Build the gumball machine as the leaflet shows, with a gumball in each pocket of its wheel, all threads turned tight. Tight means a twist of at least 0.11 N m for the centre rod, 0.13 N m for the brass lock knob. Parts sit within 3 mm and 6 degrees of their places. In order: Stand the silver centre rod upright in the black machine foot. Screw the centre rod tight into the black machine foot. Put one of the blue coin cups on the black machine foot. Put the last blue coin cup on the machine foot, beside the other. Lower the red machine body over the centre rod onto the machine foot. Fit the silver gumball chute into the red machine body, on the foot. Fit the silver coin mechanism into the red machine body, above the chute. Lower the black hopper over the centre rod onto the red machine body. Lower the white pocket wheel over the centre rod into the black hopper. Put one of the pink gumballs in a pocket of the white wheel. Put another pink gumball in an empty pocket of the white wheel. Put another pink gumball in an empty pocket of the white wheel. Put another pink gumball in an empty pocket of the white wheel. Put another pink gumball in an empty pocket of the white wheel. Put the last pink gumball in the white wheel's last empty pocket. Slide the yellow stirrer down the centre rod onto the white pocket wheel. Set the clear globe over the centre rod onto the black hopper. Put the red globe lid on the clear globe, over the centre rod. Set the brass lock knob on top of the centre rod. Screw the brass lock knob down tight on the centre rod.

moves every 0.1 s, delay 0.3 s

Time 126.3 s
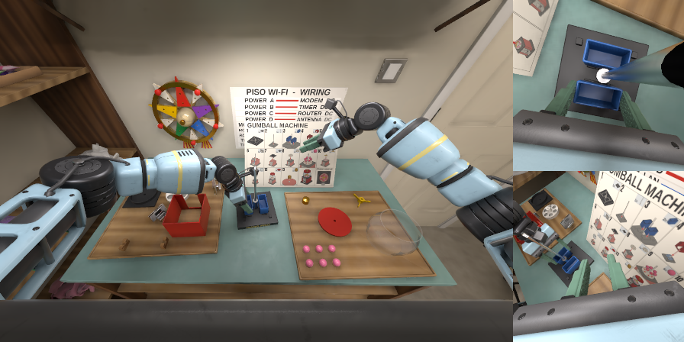C544 R539594376438570535549500587029e609570291 L488646353535593508516502401069e413564306 E500544

L500510498
hold
L500510499
hold
L500510499
hold
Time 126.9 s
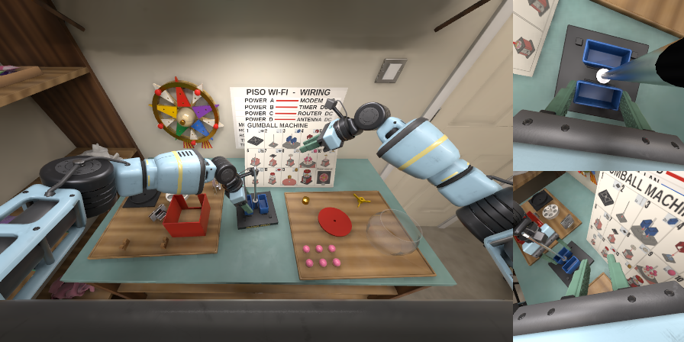C544 R538594376438570535549500587029e609570291 L488646353535593508516502401069e413564306 E500544

hold
L500508499
L500506499
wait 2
L501506499
